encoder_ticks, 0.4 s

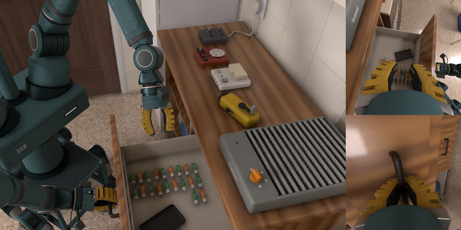R joints 19 67 2 123 130 62 62, 500 -62 99, 66 67 -34, -24 -24 -94, 0. L joints -15 29 -11 111 27 18 114, 590 77 344, 41 -40 -82, -70 -72 0, 27. Torso joints 13. Camera 936 -396 944, -39 62 -68, 85 53 0
2269,2816,2069,3449,3523,2751,2757,0,1874,2374,1924,3311,2359,2249,3344,27,13

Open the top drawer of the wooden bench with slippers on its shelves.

2270,2814,2069,3448,3522,2749,2759,14,1892,2503,1918,3262,2432,2170,3399,25,13
